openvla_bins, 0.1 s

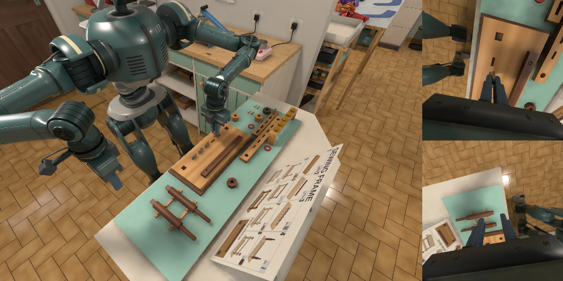R -258 105 547, 2 68 73, -78 -45 43, 34. L 19 -40 867, 2 67 74, 77 46 -44, 5. Base. Camera 712, -2 -68 -74

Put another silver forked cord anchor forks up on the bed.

128 128 128 128 128 128 79 126 132 131 128 128 128 1 128 128 128
